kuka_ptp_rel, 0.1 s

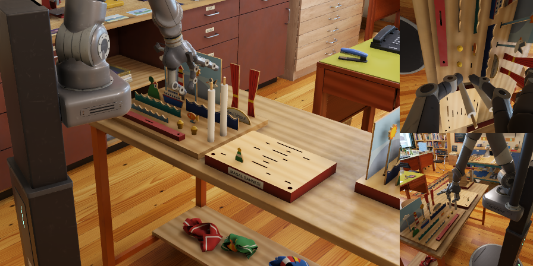R joints -43 21 -20 137 27 9 -22, 467 167 200, 28 7 -96, 92 27 29, 14, tips 0 -20 175, 30 124 157, 0 17 178, -30 124 157. Torso joints 873. Base. Camera -412 -1423 917, 45 77 -44, 86 -50 0

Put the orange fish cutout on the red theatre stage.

PTP_REL {A1 0.35, A2 3.52, A3 1.76, A4 -2.54, A5 1.25, A6 -1.29, A7 0.85}
GRIP(14.1)
